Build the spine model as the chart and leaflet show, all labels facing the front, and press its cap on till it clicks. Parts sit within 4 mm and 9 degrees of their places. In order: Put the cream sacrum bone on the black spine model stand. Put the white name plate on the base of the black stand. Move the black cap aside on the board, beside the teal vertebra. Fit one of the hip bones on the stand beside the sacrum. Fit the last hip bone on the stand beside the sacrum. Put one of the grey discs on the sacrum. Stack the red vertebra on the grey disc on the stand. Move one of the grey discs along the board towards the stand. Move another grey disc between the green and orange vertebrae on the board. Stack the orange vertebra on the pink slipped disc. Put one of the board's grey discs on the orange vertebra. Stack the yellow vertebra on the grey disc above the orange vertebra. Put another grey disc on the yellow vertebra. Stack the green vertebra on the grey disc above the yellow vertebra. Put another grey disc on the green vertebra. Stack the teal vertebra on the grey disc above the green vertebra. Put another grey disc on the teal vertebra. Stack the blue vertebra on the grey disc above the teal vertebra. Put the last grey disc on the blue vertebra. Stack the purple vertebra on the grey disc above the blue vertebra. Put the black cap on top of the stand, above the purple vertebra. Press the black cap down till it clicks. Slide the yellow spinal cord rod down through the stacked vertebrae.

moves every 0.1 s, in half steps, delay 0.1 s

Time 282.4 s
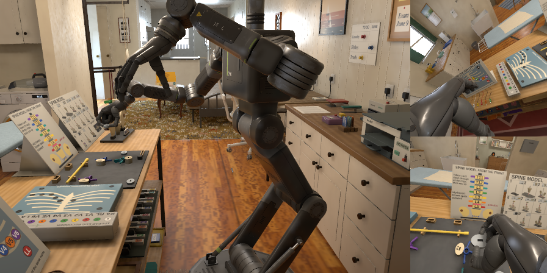C517 R385592624488588454403500525016t518525607i517567608m506545563r490543556l478542551e479565675 L461534456502600497596499529096t515512623i521394624m504394625r487393622l472396602e541522435

R470426608500496500500
R470426608500496500500
R472426610
R472426610498498501500
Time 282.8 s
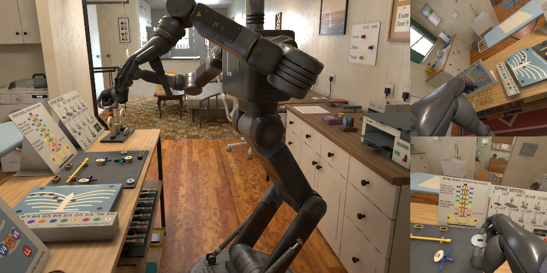C517 R381575647490588454402500522016t518525607i517567608m506545563r490543556l478542551e477552683 L461534456502600497596499529096t515512623i521394624m504394625r487393622l472396602e541522435

R472428610498496501500
R471432605
R473442591
R477458572500500500500
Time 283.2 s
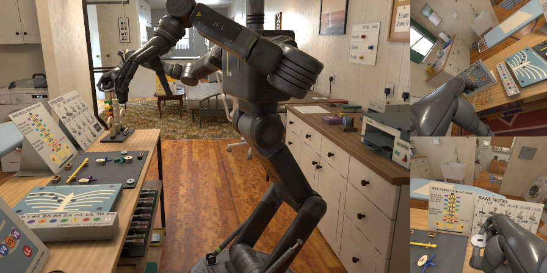C517 R377559668491588453402500519016t518525607i517567608m506545563r490543556l478542551e473542686 L461533456502600497596499529096t515512623i521394624m504394625r487393622l472396602e541522435

R482472551
R485486535499500498500
R488496521
R489502512
